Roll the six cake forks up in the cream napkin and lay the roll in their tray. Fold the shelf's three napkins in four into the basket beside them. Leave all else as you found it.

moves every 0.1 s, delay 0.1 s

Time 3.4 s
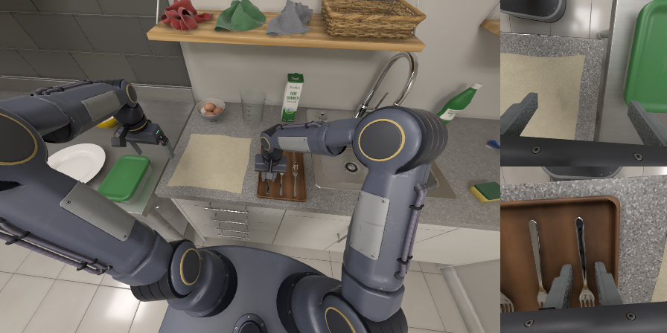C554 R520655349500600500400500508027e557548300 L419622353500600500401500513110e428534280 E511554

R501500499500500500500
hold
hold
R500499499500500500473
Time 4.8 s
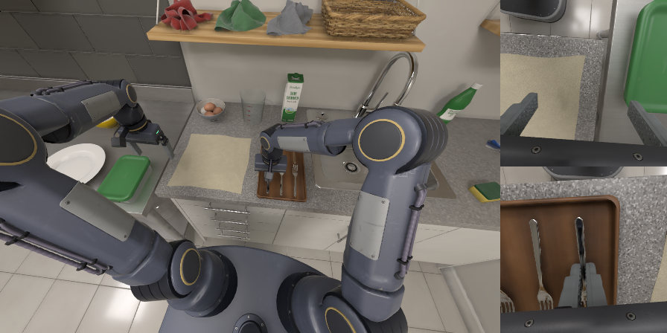C554 R520654349500600500400500507005e557548299 L419622353500600500401500513110e428534280 E511554

R499483501500495500500
R499485502500492500500
R498487504500487500500
R498488506500485500500
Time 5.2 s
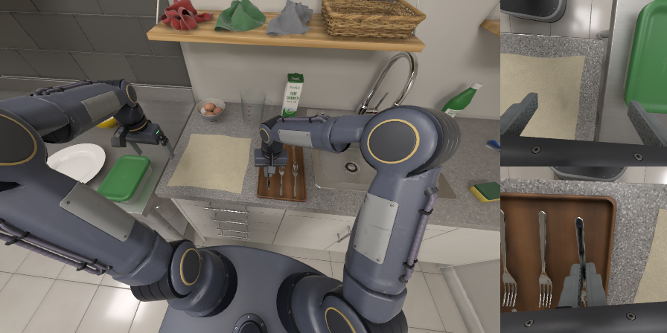C554 R519647350500600500400500496005e558546297 L419622353500600500401500513110e428534280 E511554

R497489509500485500500
R495491511500484500500
R495493512500485500500
R497495508500491500500
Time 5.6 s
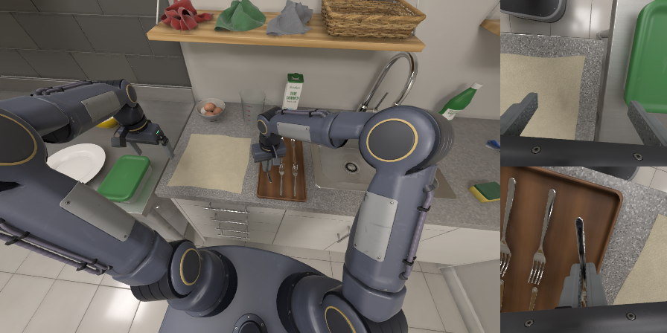C554 R517643355500600500404500473005e559548299 L419622353500600500401500513110e428534280 E511554

R500498502501497500500
R501499499
hold
L501499499
